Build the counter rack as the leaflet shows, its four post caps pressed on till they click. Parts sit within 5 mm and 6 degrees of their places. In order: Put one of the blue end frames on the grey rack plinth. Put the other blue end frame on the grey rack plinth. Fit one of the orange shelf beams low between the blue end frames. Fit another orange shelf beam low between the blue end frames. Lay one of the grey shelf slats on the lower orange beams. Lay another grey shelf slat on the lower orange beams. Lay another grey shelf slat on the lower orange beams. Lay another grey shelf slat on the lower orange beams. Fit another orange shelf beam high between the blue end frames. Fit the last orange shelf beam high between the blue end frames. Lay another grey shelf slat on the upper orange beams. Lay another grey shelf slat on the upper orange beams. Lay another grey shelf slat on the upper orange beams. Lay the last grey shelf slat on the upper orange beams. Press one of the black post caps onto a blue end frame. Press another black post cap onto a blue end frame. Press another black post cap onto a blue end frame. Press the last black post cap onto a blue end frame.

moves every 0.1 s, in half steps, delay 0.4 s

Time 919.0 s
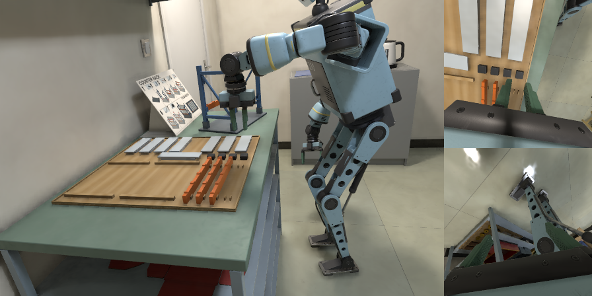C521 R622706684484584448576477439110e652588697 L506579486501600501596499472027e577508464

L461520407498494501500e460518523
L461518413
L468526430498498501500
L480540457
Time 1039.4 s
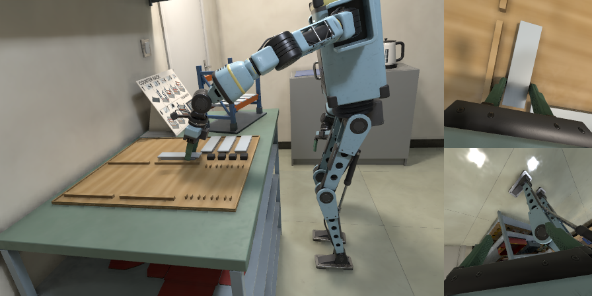C521 R643691693472584453561478424110e674581679 L460603502467594508524500597044e548518501

L500502500
hold
hold
hold
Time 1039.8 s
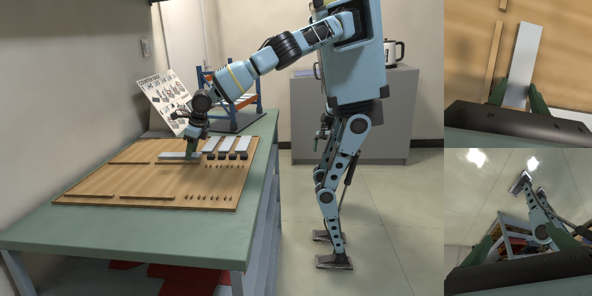C521 R643691693472584453561478424110e674581679 L460603502467594508524500597043e548518501

hold
L500474500
L500444500
L497416500498502501500e512446477
L500404500500504500500e512442477
L500392500500504500500
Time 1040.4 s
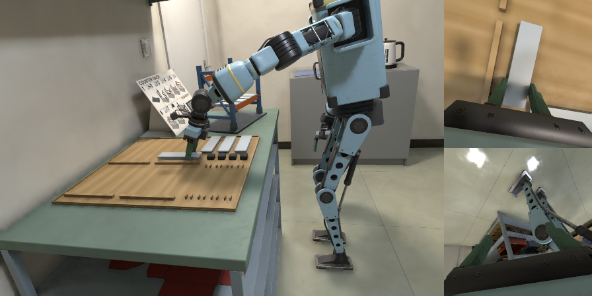C521 R643691693472584453561478424110e674581679 L460602502467594509524500597043e548517501

L503392500499504498500
L501386502500506500500
L502388506
L507392515500504500500
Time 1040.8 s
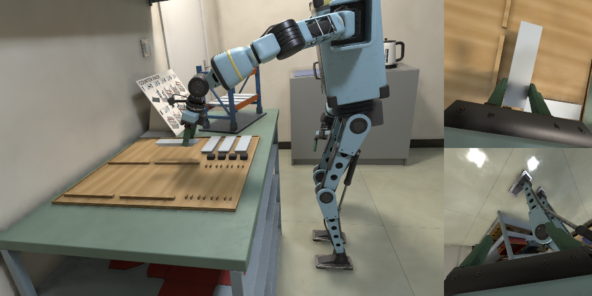C521 R643691693472584453561478424110e674581679 L460586502467594509526500597043e550508497

L512394527500506500500
L522400542
L531412555499504498500e519458492
L541428570499506498500
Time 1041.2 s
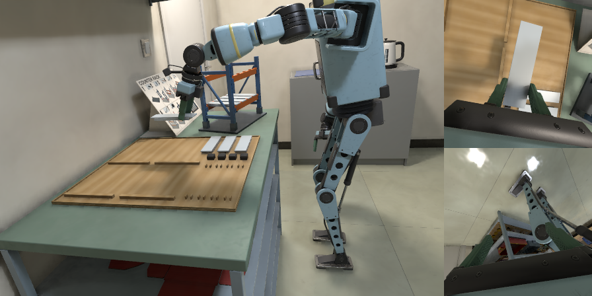C521 R643691693472584453561478424110e674581679 L460562502468594510529500596043e554497492

L545444582502506499500
L549460590502504499500
L551472595502504499500
L552480597500504500500
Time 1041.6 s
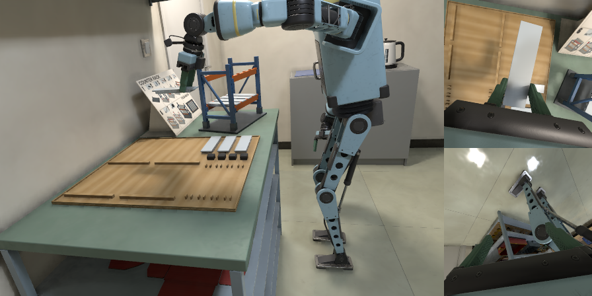C521 R643691693472584453561478424110e674581679 L465541511468594511532500595043e557489490

L554484596500506500500e498478510
L554484596e494474515
L554486599502504499500e490478519
L554488599502506499500e483478527
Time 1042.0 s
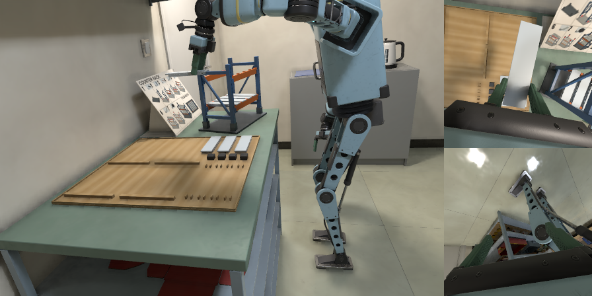C521 R643691693472584453561478424110e674581679 L475531531468594512536500593043e560484489

L552488597e481472534
L552486597500504500500
L552484597500506500500
L552484597500506500500
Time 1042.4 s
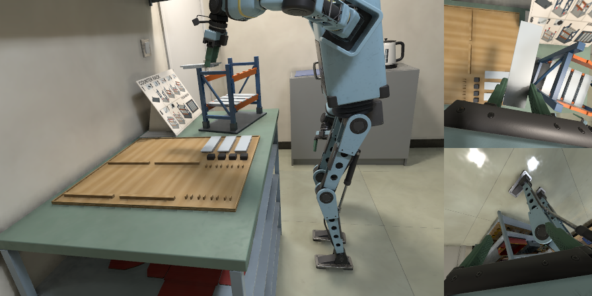C521 R643691693472584453561478424110e674581679 L487527552469594513539500592043e559479492

L552486597500504500500e477466556
L555486597500504500500e479462565
L554486596502506499500e481464568
L552486597503506500500
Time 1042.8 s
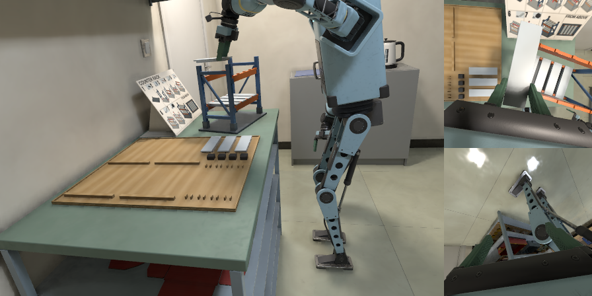C521 R643691693472584453561478424110e674580680 L499524576469594514543500590043e553472503

L552496597500504500500
L552506597500504500500
L550520594501506502500
L541548578501506502500e483498574
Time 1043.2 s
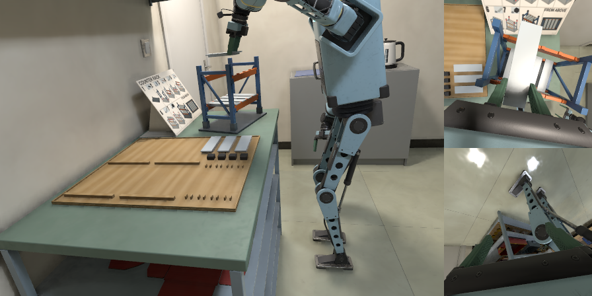C521 R643691693472584453561478424110e674581680 L511521597470594516546500589043e548464518

L533570558
L517576530502504499500
L505564509
L499538498
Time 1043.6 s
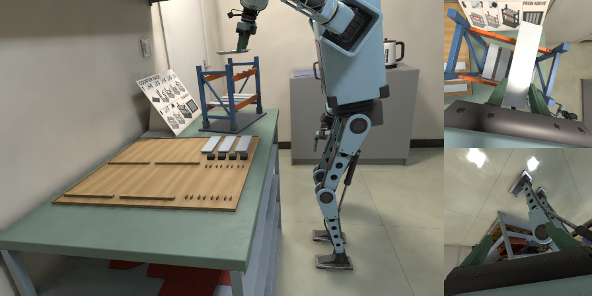C521 R643691693472584453561478424110e674581680 L520522616470594516548500587043e545461532

hold
L500500500
hold
hold
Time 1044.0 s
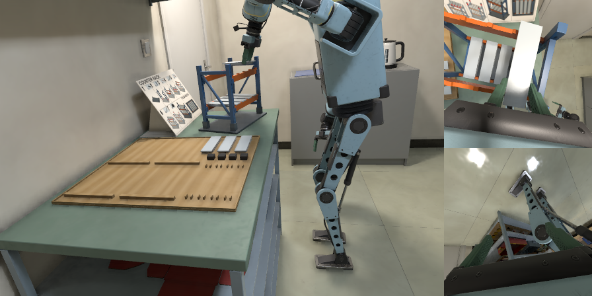C521 R643691693472584453561478424110e674581679 L525538624471594518551500586043e541466541

L498504501
L500510503501500502500
L500516503
L500516500
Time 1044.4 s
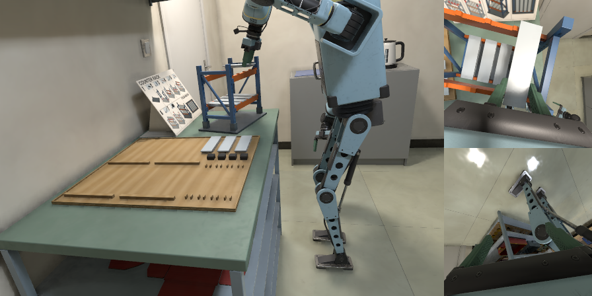C521 R643691693472584453561478424110e674581679 L525539624471594518551499586043e541466541

L500518500
L500516500
L500510500
hold
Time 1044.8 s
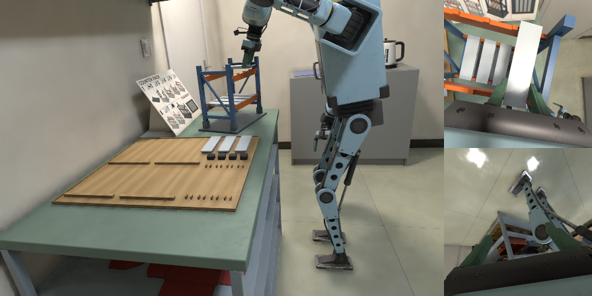C521 R643691693472584453561478424110e674581679 L525541625471594518551499586043e540467542

hold
L500502500500500500510
L500502500500500500506
hold
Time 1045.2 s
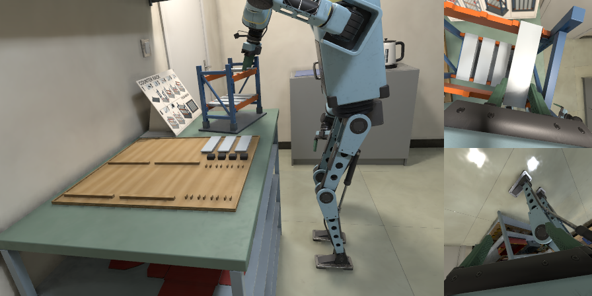C521 R643691693472584453561478424110e674581679 L525544625470594518551499586043e539469542

hold
hold
hold
hold
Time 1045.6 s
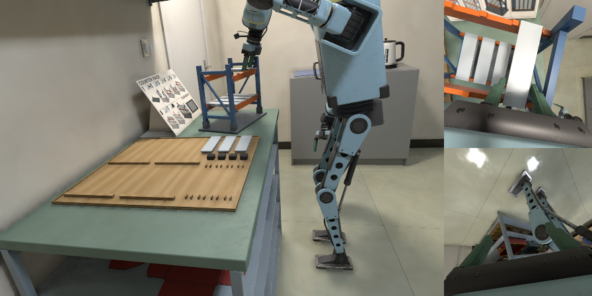C521 R643691693472584453561478424110e674581679 L525544625470594518551499586049e539469542

L500474497
L502454490500502500505e516474484
L507460458494508499500
L511480426490518498500
L513494403490522498500
L514498395490524498500
L512500393489526496500e533512399
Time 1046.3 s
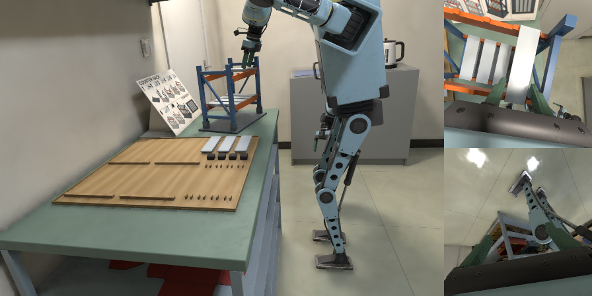C521 R643691693472584453561478424110e674581680 L525539624470594518551499586050e541466540

L511502394487528497500
L508506394489528496500
L500510393489526496500
L488518395489526496500
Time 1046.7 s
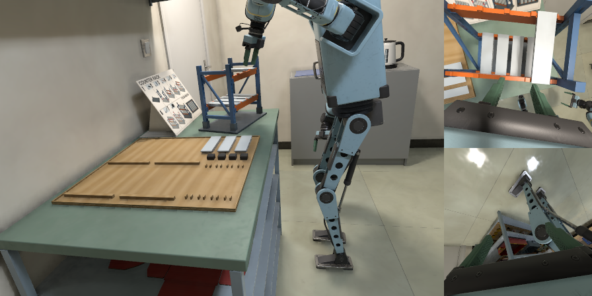C521 R643691693472584453561478424110e674581680 L528537602475595516566505575054e547467516

L476524400489526496500e546542427
L464532407489526496500e539540444
L455538415491528495500e531540456
L445546421491528495500e518536472
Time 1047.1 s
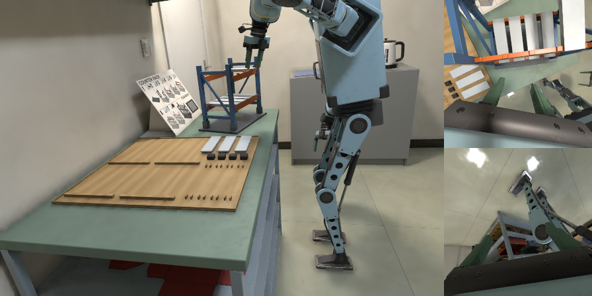C521 R643691693472584453561478424110e674581680 L529538579480597513580509559054e557476495

L437548430492526496500e505528488
L432550440492526496500e493520501
L427552447492528496500
L425556451492528496500
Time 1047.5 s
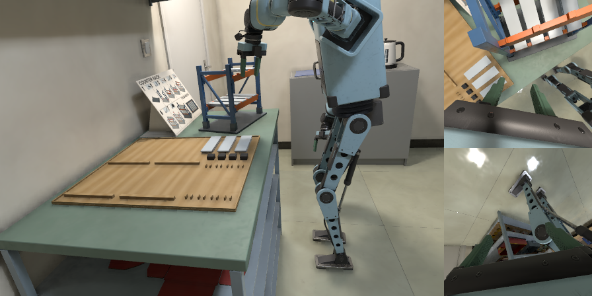C521 R643691693472584453561478424110e674581680 L521546558486598510591509541054e564484485

L425556453495528497500
L425556453495528497500
L426558455495528497500
L430562457495528497500
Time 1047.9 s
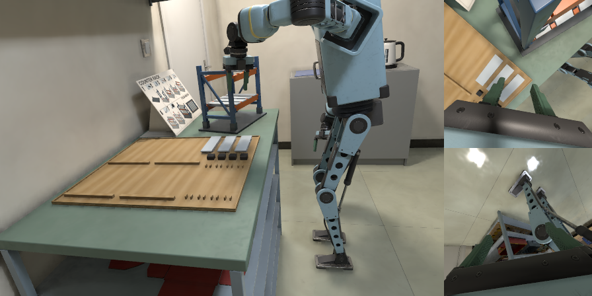C521 R643691693472584453561478424110e674580680 L506558545491599506597508521054e561489487

L433568460495528497500
L442578465493528495500e456534550
L455584475496526495500e459540550
L474576488497518497500
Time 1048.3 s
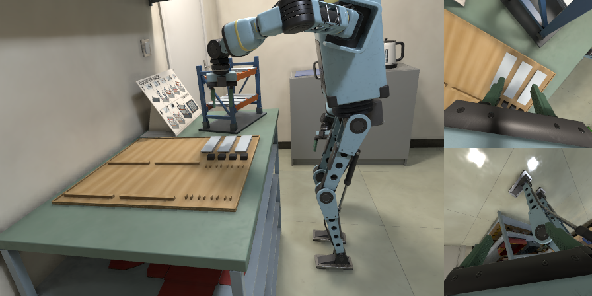C521 R643691693472584453561478424110e674580680 L490570534496600504600504500054e553494494

L490560498498508501500
L500536503498504501500
hold
hold
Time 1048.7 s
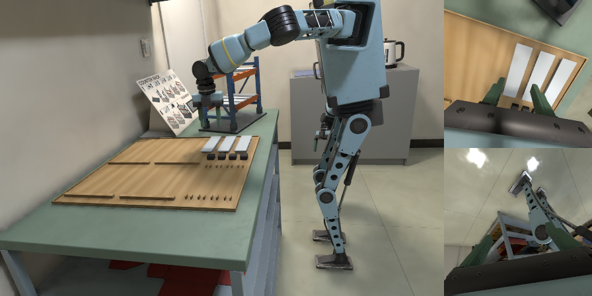C521 R643691693473584453561478424110e674581680 L479588527501600501598500481054e545503504

hold
L502512499
L504522499
L503524500
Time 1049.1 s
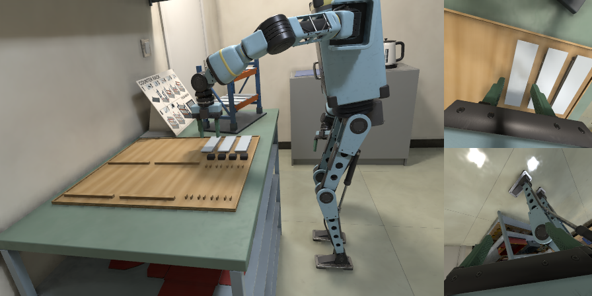C521 R643691693472584453561478424110e674581679 L479594527500600500597500478054e544505505

L498520501
L498522501
L500522500
L500520500
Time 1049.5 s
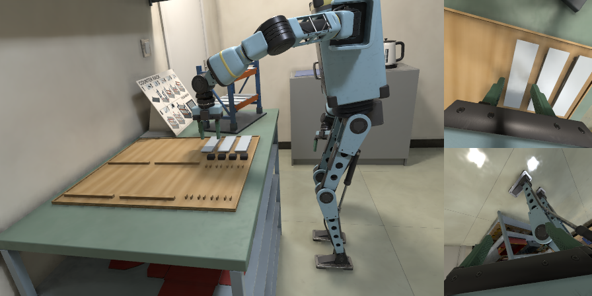C521 R643691693472584453561478424110e674581679 L480596527500600500598500478054e544506505

L500518500
L500510500
L500502500
L500500500500498500460
